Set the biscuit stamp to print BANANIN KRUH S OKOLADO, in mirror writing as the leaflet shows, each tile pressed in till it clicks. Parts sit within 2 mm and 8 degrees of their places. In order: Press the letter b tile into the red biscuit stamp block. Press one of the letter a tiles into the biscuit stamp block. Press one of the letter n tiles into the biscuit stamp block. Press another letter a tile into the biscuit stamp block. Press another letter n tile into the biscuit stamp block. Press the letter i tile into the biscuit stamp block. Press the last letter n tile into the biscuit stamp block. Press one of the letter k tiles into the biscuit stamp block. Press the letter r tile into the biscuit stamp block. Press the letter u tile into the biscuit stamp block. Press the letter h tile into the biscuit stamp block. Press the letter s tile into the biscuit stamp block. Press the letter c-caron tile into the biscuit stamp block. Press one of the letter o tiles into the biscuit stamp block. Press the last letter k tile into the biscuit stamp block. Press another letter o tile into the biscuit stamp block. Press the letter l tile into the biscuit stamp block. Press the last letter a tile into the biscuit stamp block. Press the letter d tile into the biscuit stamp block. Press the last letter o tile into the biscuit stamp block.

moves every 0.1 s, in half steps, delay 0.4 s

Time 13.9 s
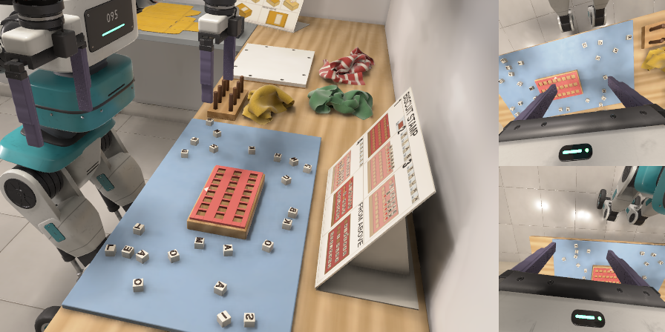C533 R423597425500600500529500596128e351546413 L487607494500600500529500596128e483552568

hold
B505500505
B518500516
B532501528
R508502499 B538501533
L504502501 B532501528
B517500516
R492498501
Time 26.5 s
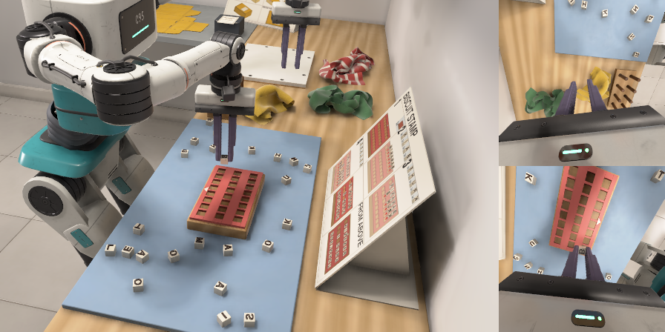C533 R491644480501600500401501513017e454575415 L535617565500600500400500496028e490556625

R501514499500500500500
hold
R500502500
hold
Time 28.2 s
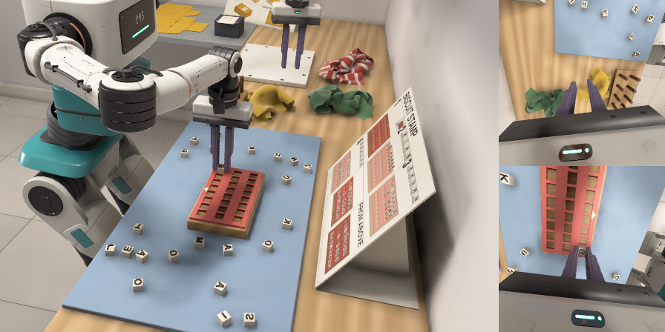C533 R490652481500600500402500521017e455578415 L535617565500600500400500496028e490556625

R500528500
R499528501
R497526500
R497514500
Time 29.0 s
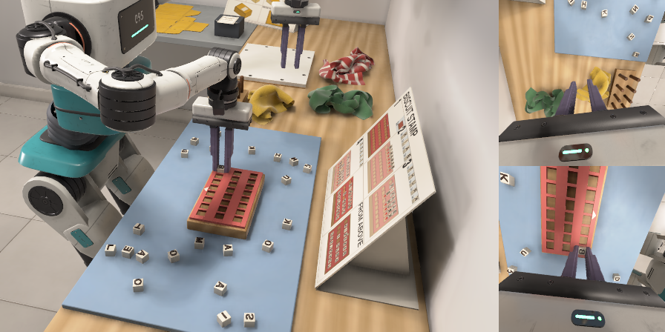C533 R490653481501600499402501521017e456579415 L535617565500600500400500496028e490556625

hold
hold
hold
hold
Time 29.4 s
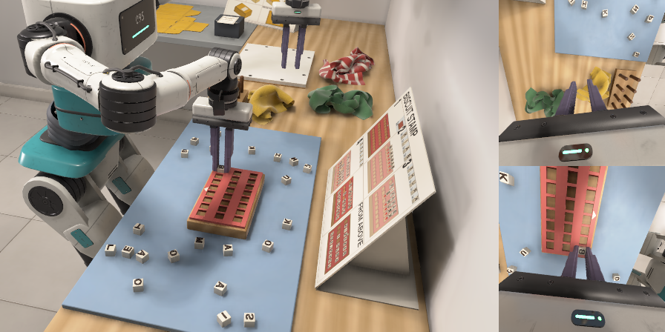C533 R490653481500600500402500521027e455579415 L535617565500600500400500496028e490556625

R500480500
R500464497
R499468489500502500500
R501482477
R502492459500504500500
R502498438500506500500
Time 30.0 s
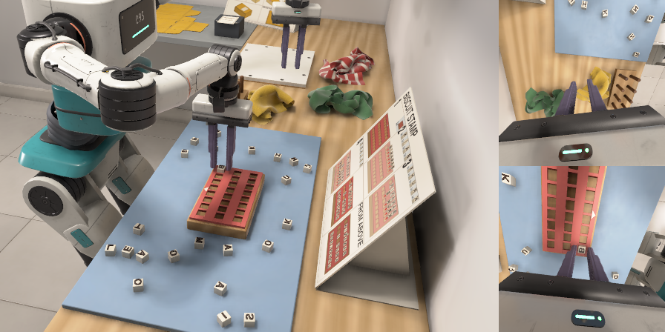C533 R490649481500600500402500521027e455577415 L535617565500600500400500496028e490556625

R504500418500506500500
R504502405499508501500
R504500399499510501500e438498464
R504500399500508500500e436494467
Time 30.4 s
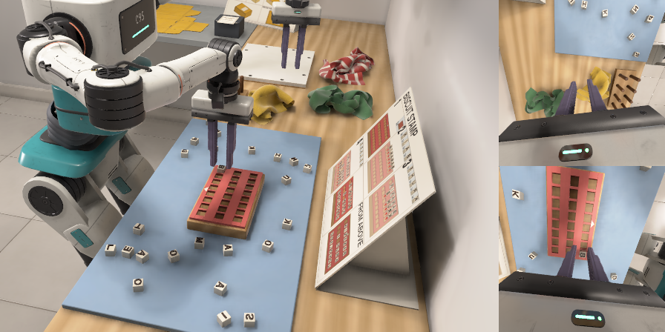C533 R491647472500600500403500524027e449576410 L535617565500600500400500496028e490556625

R505500401500508500500
R504500399499510501500
R504500399499510499500
R505500401499508499500
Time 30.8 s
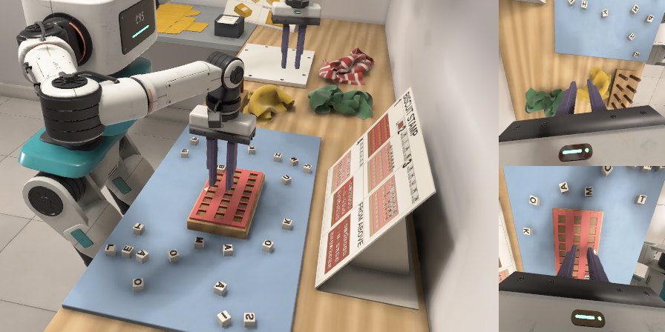C533 R492647450500600500405500530027e434576401 L535617565500600500400500496028e490557625

R505500401497508500500
R505500401499508501500
R504500399500508500500
R504500402499508499500
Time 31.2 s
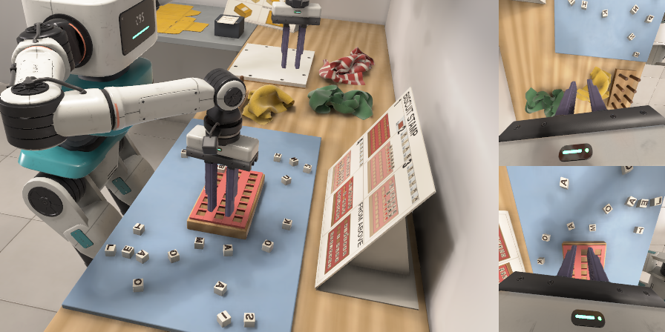C533 R493647427500600501407500536027e424578397 L535617565500600500400500496028e490557625

R503500415499508499500
R503502430499508499500e500492500
R503512452e503496500
R502522470497502500500
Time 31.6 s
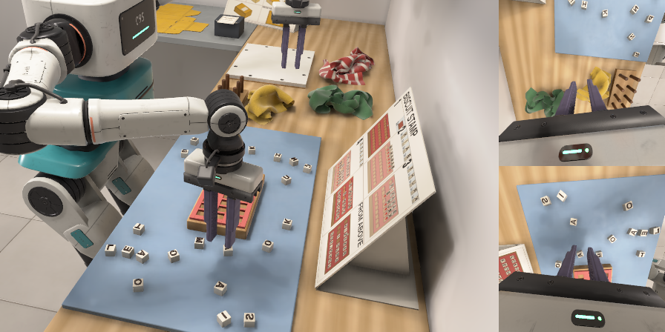C533 R494647405500600501409499542027e419579396 L535617565500600500400500496028e490557625

R502530486
R500526497
R500514500
R500504500
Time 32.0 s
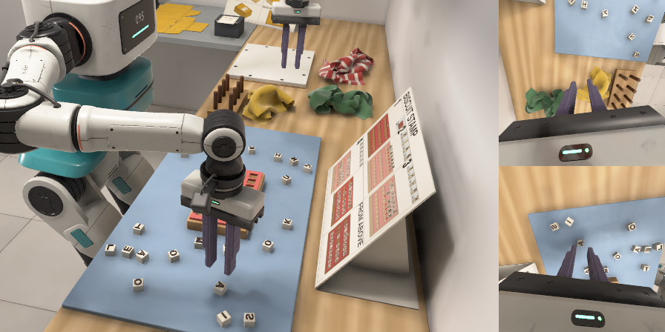C533 R494649393500600500411500546027e420579396 L535617565500600500400500496028e490556625

hold
hold
R501512501
R503524503
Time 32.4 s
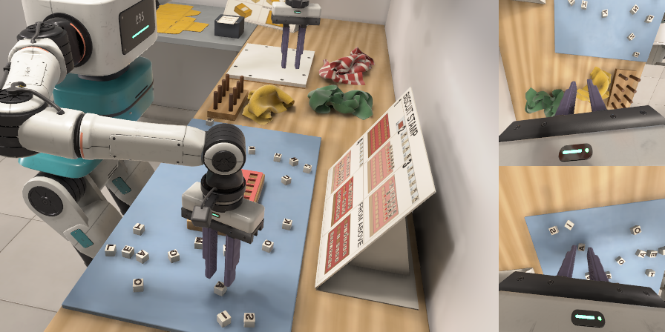C533 R494653393500600500411500546027e420580396 L535617565500600500400500496028e490556625

R501528501500498500500
R500524500
R500516500
R500510500
hold
